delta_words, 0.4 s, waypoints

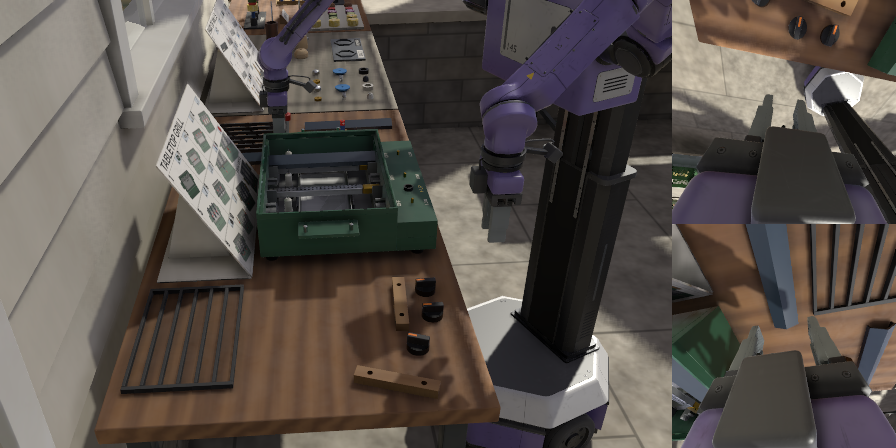R -164 735 1617, 0 100 0, -5 0 100, 65. L 255 617 952, 0 100 0, -5 0 100, 32. Base. Camera 814, -1 53 84, 100 2 0

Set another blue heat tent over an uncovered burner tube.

R left 23 down 58 near 1 tipaway 0 L left 1 tipaway 0 B500500500
